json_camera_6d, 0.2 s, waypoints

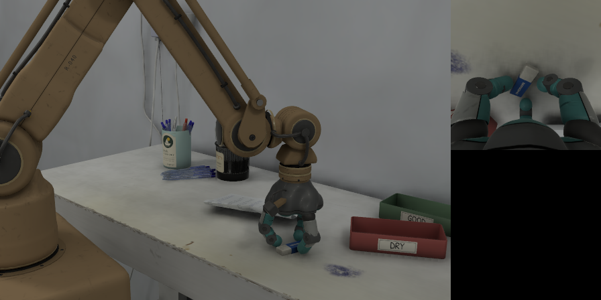R 129 170 1052, 0 97 25, -48 -22 85, 42, tips 0 -33 118, 26 15 117, -26 15 117. Camera 447, 0 -97 -25
{"arm": {"position": [0.129, 0.170, 1.052], "rotation": [-0.875, 0.118, -0.470, -0.484, -0.216, 0.848], "gripper": 0.042, "thumb": [0.000, -0.033, 0.118], "index": [0.026, 0.015, 0.117], "middle": [-0.026, 0.015, 0.117]}}

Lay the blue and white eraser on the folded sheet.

{"arm": {"position": [0.125, 0.169, 1.048], "rotation": [-0.885, 0.115, -0.451, -0.465, -0.217, 0.858], "gripper": 0.055, "thumb": [0.000, -0.038, 0.120], "index": [0.033, 0.019, 0.119], "middle": [-0.033, 0.019, 0.119]}}
